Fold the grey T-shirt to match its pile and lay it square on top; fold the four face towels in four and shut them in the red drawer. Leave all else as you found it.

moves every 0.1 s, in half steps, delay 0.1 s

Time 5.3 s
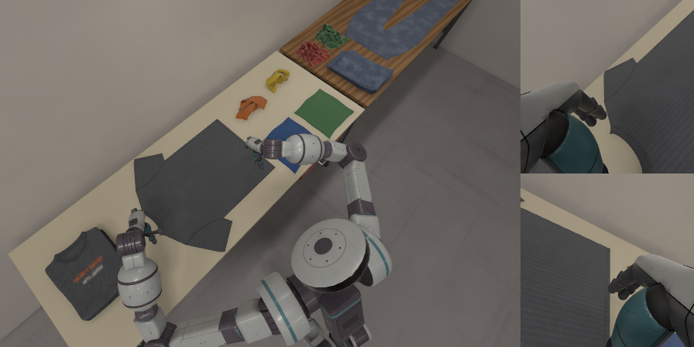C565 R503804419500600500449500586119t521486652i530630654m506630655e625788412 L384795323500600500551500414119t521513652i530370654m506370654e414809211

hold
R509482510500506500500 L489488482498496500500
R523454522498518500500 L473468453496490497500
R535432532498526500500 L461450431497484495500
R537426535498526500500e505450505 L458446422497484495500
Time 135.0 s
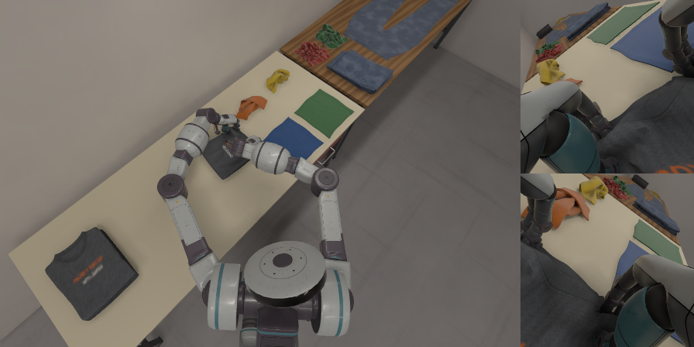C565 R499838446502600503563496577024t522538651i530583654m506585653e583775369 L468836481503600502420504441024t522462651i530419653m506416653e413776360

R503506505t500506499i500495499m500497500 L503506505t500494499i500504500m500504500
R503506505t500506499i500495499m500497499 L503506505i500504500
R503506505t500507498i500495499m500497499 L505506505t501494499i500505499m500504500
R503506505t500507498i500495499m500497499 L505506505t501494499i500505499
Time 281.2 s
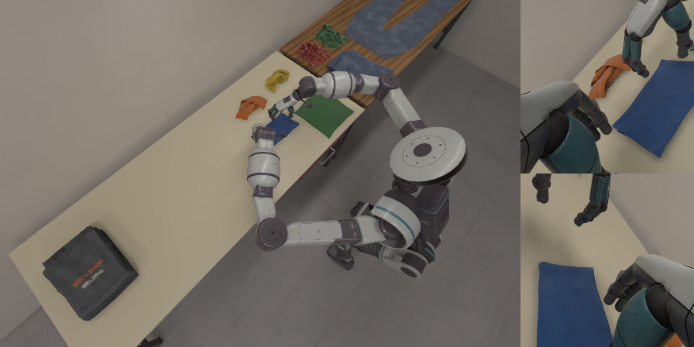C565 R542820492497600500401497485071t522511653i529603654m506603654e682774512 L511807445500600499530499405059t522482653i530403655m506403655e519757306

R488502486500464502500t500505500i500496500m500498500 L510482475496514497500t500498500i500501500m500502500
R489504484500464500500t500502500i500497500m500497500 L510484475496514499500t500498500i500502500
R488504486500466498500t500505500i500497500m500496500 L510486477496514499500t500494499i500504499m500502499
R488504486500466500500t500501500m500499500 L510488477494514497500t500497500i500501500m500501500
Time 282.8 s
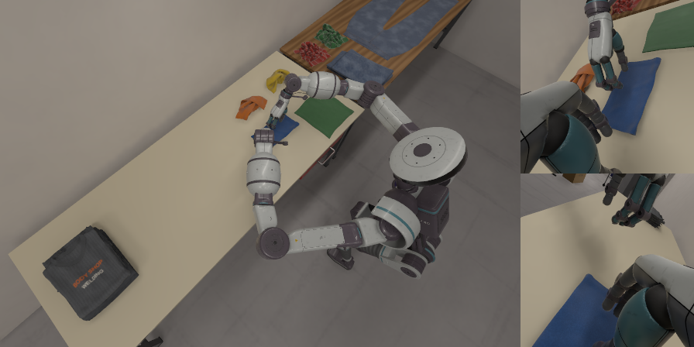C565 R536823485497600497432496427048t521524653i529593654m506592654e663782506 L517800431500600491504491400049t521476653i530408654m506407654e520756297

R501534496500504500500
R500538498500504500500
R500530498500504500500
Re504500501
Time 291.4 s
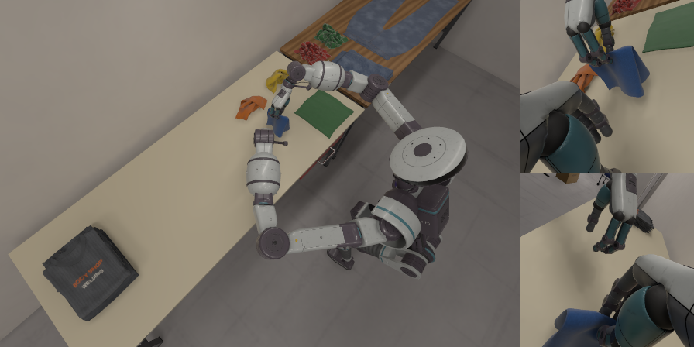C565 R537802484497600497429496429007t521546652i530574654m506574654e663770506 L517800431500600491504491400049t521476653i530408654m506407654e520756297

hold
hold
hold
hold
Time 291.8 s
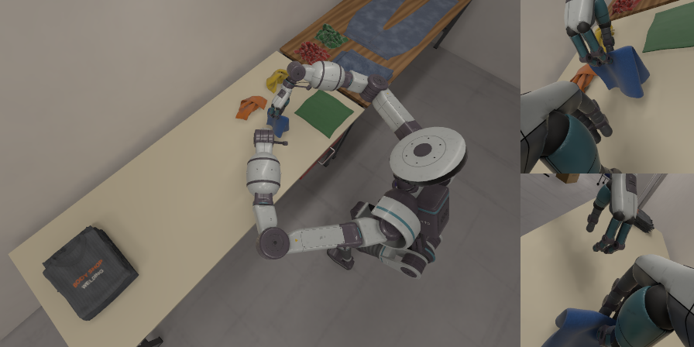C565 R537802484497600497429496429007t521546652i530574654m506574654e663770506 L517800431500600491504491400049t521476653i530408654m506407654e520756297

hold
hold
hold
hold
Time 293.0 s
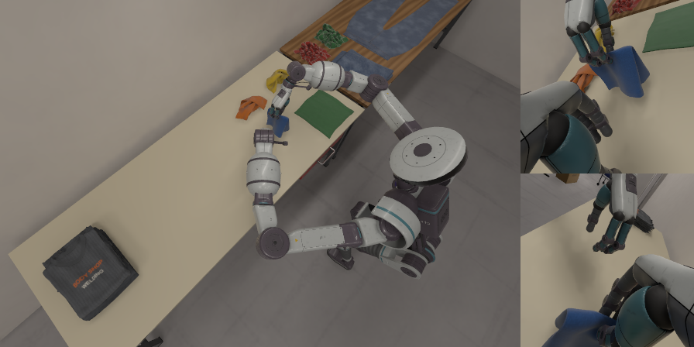C565 R537802484497600497429496429007t521546652i530574654m506574654e663770506 L517800431500600491504491400049t521476653i530408654m506407654e520756297

hold
hold
hold
hold
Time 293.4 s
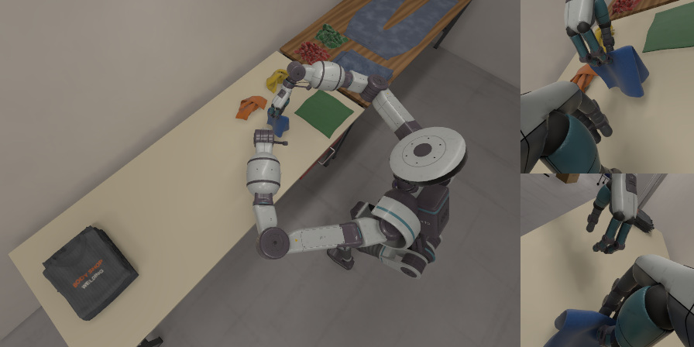C565 R537802484497600497429496429007t521546652i530574654m506574654e663770506 L517800431500600491504491400049t521476653i530408654m506407654e520756297

hold
hold
hold
hold
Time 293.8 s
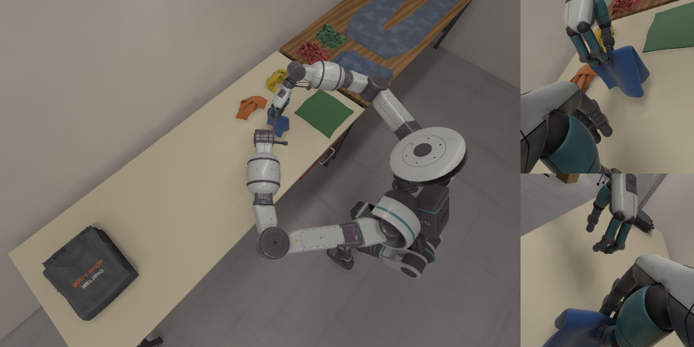C565 R537802484497600497429496429007t521546652i530574654m506574654e663770506 L517800431500600491504491400049t521476653i530408654m506407654e520756297

hold
hold
R498500498507500493500 L501500496
R496502497512500488500 L499498494498500500500
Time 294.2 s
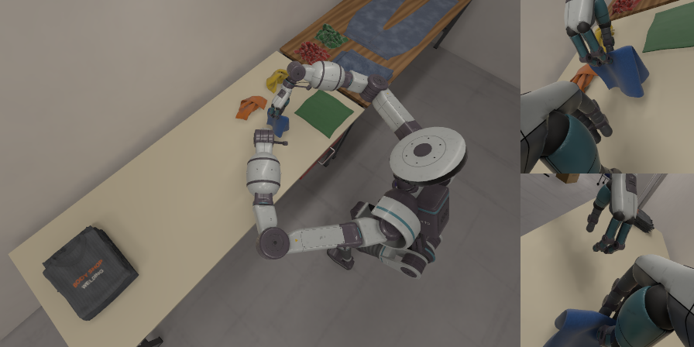C565 R537802484498600498429497429007t521546652i530574654m506574654e663770506 L517800431500600491504491400049t521476653i530408654m506407654e520756297

R493502493515500484500 L500498490496500499500
R495504493515500484500 L498498489
R495504495514500486500 L498498488498500500500
R495506495516500487500 L496498485498500500500
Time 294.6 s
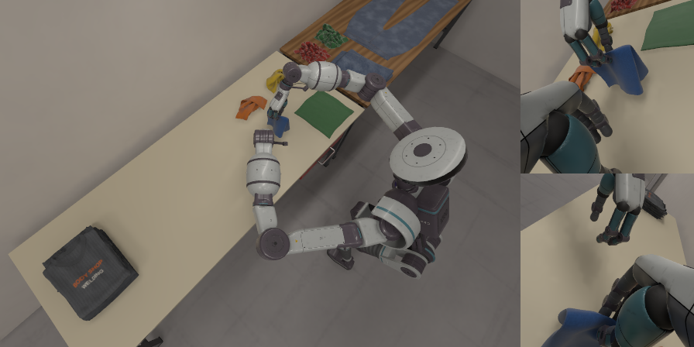C565 R536802483508599508430511430007t521546652i530573654m506574654e658766504 L517800429500599490504490401049t521476653i530408654m506407654e520756297

R493506493517500485500 L497498483496500499500
R491508490515500484500 L497498481
R491510490515500484500 L495496481498500500500
R491510490515500484500e465476478 L495498481498500500500e502490486
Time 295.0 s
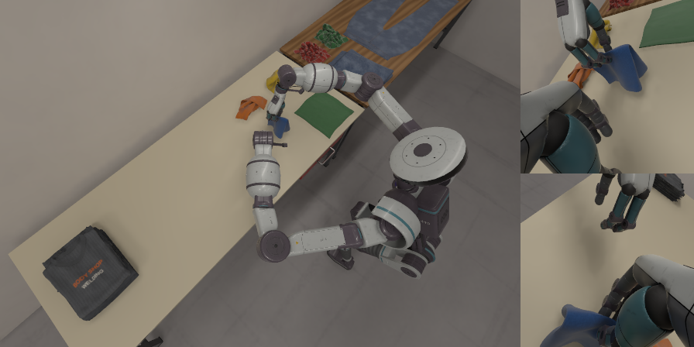C565 R535804483518597518432526432006t521546652i530573654m506573654e651761500 L517800426501599488504488401049t521476653i530408654m506407654e521756295

R492510488517500485500e465474476 L497496481e502490486
R491512490517500485500e464478474 L496498477498500500500
R486514486516500487500 L494496473
R483522481514500486500 L491500468
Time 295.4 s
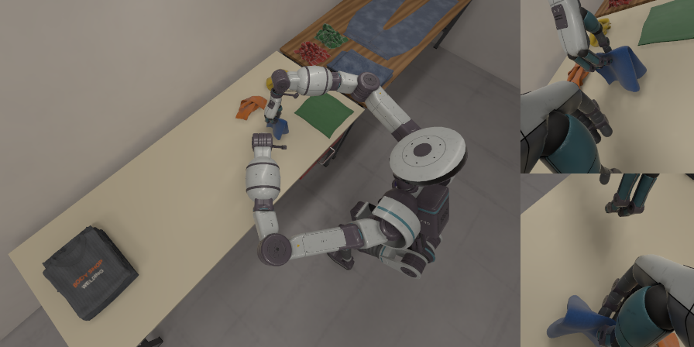C565 R534806481529592528435540435006t521546652i530573653m506573654e644757495 L516799421501599487504487401049t521476653i530408654m506407654e522755291

R479524478514500486500 L489496468
R478524476514500486500 L489496468
R478526476514500486500 L491496468
R478524476513498486500 L492496472
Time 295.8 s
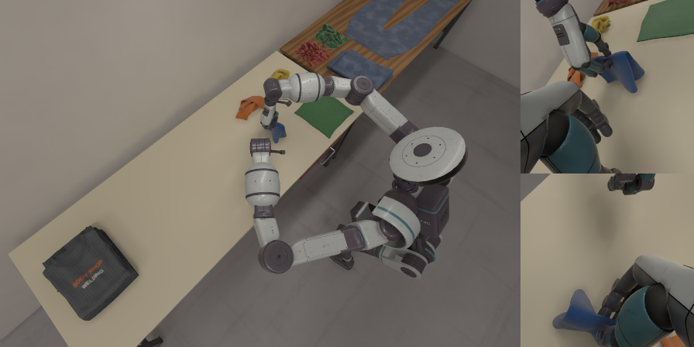C565 R530811477537585537440553440006t521546652i530573653m506573653e635756488 L514798415501599487504487401049t521476653i530408654m506407654e523756285

R479522478510498489500 L490496474498500500500
R479522478507500495500 L492496476
R479522478505500497500e474500473 L491496480496500499500
R480522476505500497500 L493496481
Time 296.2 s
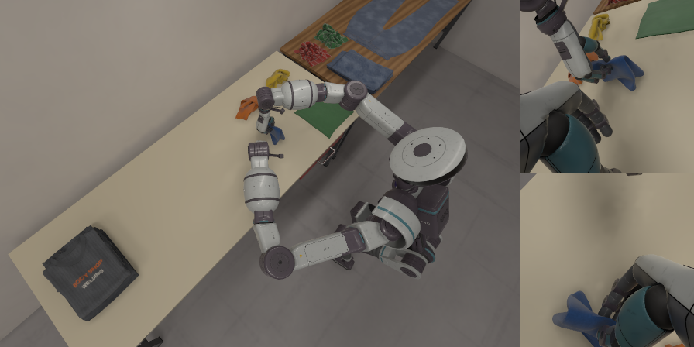C565 R526815473543580542444560443006t521546652i530573653m506573653e626757481 L512798409501599486504486401049t521476653i530408654m506407654e524757281

R478520474505500497500 L491496482
R478520476505500497500 L491498482498500500500
R478520476 L492498487496500501500
R479518478502500498500 L494498489
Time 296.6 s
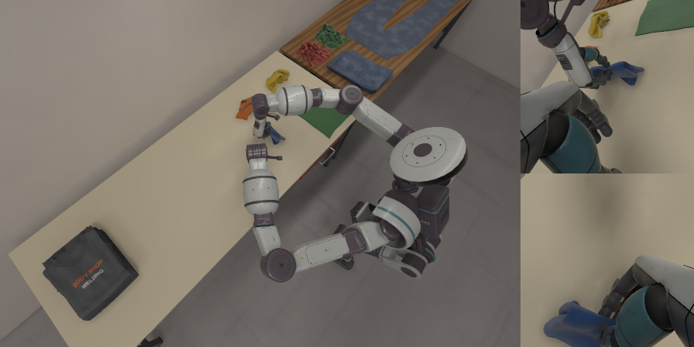C565 R522819468545577545445563445006t521546652i530572653m506573653e620758475 L510797406501599484504484401049t521476653i530408654m506407654e525757279

R488512488502500498500 L497498495498500500500
L498498498
hold
R500498500
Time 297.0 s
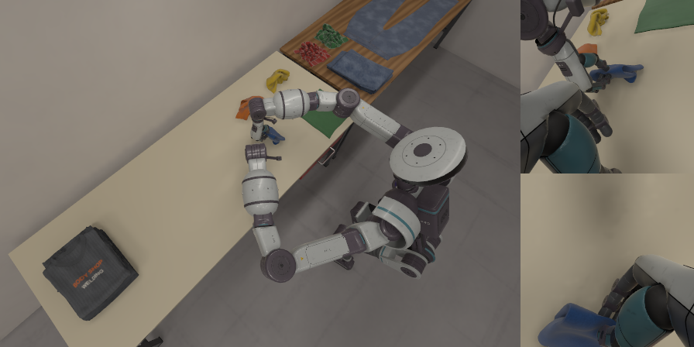C565 R520821466546576545446564446006t521546652i530572653m506573653e617759471 L509797404501599483504483402049t521476653i530408654m506407654e525757278

hold
hold
hold
R491500490 L493500491
R485500483 L489500482
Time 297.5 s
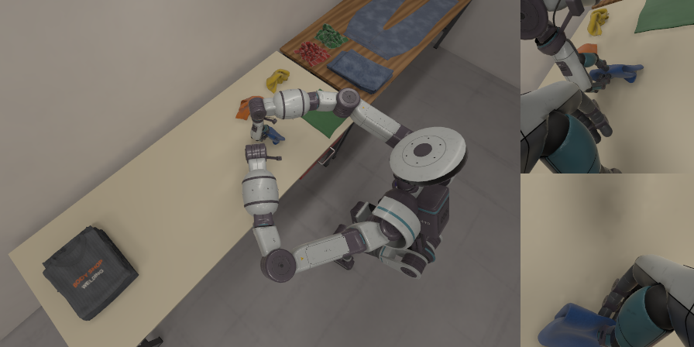C565 R519821466545577545446564446006t521546652i530572653m506573653e617759471 L509797404501598483504483402049t521476653i530408654m506407654e525757278

R478498476 L484500475
R478498474 L484502473
R478498476 L484500475e507500483
R479500478 L486500477e507498483
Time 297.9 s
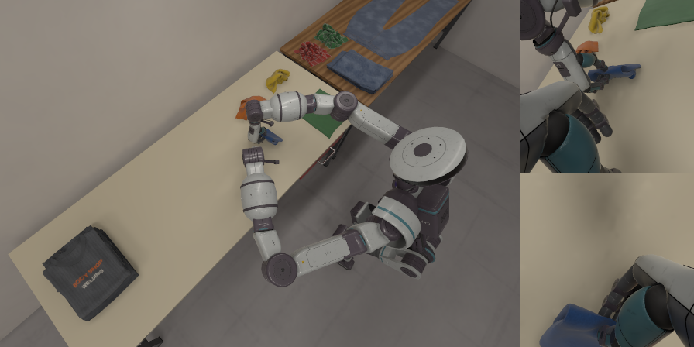C565 R515821461546577545446564446006t521546652i530572653m506573653e613760466 L506797399501599483504483402049t521476653i530408654m506407654e526758275

R479498478 L486498477e507500483
R480500476 L486500475e507504481
R478498476 L484500475e507504483
R478498476 L484500475e507502483
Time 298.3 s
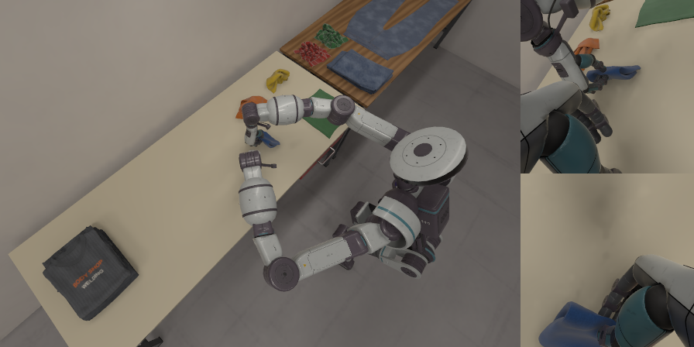C565 R511821456546577545446564446006t521546652i530572653m506573653e609760460 L503797395501599483504483402049t521476653i530408654m506407654e528758271

R480498476 L486500475
R480500476 L486500477
R480500476 L486500477
R479500478 L486500477
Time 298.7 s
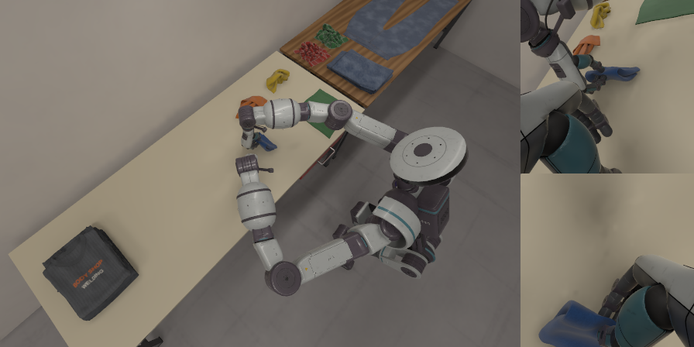C565 R506820452546577545446564446006t521546652i530572653m506573653e604760453 L500797390501599483504483402049t521476653i530408654m506407654e529759268

R488498486 L490500484
hold
R500500502
hold
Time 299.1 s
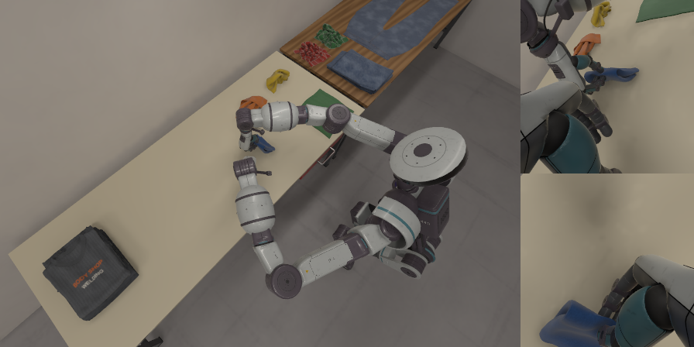C565 R504820449545577546446564446006t521546652i530572653m506573653e602761448 L499797387501599483504483402049t521476653i530408654m506407654e530759266

hold
hold
hold
L500500500
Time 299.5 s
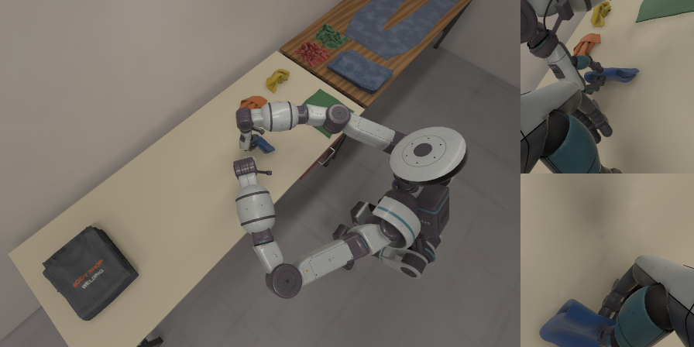C565 R504820449545577546446564446006t521546652i530572653m506573653e602761448 L499797387501598483504483402049t521476653i530408654m506407654e530759266

R500500500
R495504493498500502500 L498500498
R490510488497500504500 L497500495
R486512486497500504500 L495500493
R486514486495500503500 L495500493
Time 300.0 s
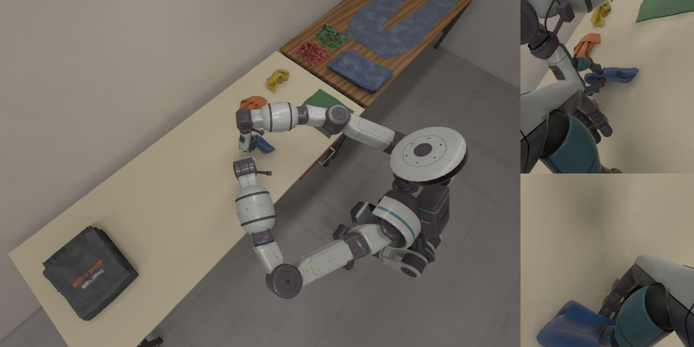C565 R503821448544578544445563445006t521546652i530572653m506573653e602762447 L498797387501598483504483402049t521476653i530408654m506407654e530759266

R488514486495500503500 L497500493
R490514488497500506500 L497500493
R489514490497500506500e496502499 L497500495
R489514490495500505500e494502497 L497500495
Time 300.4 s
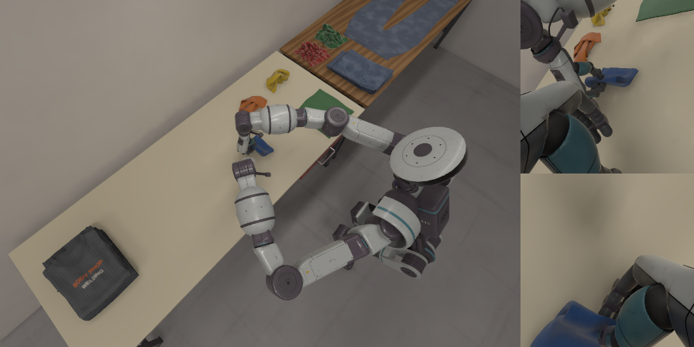C565 R500824445542580542443560443006t521546652i530572653m506573653e601764446 L497797385501598483504483402049t521476653i530408654m506407654e530760265

R488516488495500503500 L497500493
R490516488495500505500 L495500493
R490518488495500505500 L495500493
R491518492495500505500 L497500495
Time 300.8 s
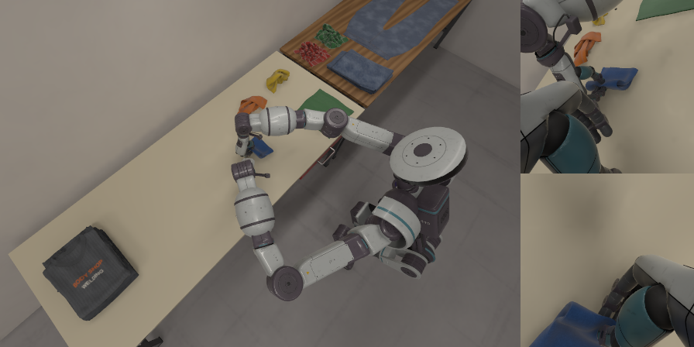C565 R498828442540583540441556442006t521546652i530573653m506573653e600765444 L497797384501598483504483402049t521476653i530408654m506407654e531760264

R491518490495500505500 L497500495
R491518490495498507500 L497500493
R491518492495500507500 L497500493
R493520495495500505500 L497500493
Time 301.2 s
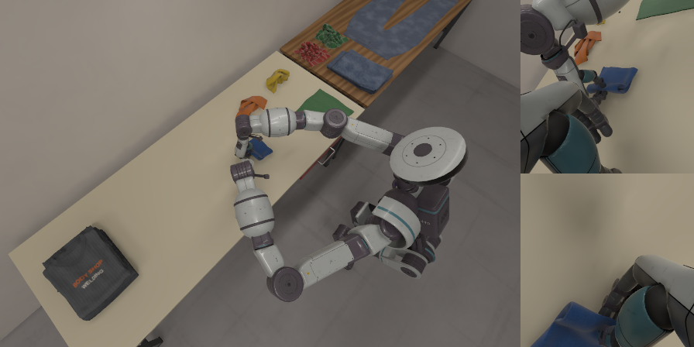C565 R496832440536586537440552439006t521547652i530573653m506573653e600767446 L496797383501598483504483402049t521476653i530408654m506407654e531760263

R493520493493500505500 L497500495
R493518491 L497500495
R496510497497500504500t501502500i499498500m500501500
Rt501496501i499502501m500502501
